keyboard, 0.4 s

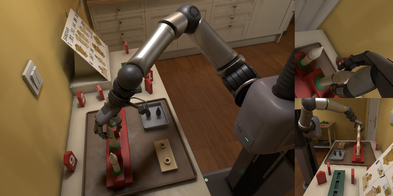R -147 486 364, 1 100 1, -90 1 -44, 30, tips 13 18 105, 20 60 105, 5 60 105, -8 34 55. Base. Camera 666, -4 68 73, 100 6 0

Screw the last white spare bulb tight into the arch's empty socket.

> a1 q43
